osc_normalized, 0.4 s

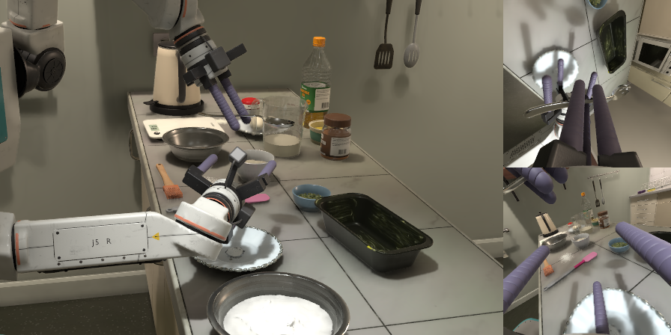R 674 170 131, -24 97 -3, 82 21 52, 116. L 654 184 236, 55 8 -83, 64 59 49, 16. Camera 1198 -783 578, -44 82 -36, 88 48 4

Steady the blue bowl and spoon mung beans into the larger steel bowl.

[0.005, -0.003, -0.004, 0.000, 0.000, 0.000, -1.00, 0.007, -0.005, 0.002, -0.001, 0.007, -0.001, 0.77]
